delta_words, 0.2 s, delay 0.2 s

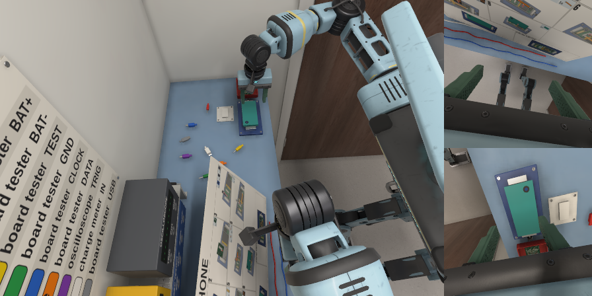R 57 684 656, -1 100 0, -100 -1 -1, 66. L 87 580 131, 0 100 0, -5 0 100, 110. Base. Camera 796, -7 83 55, 100 9 0

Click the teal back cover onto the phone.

R right 31 up 30 near 5 tipaway 0 L right 0
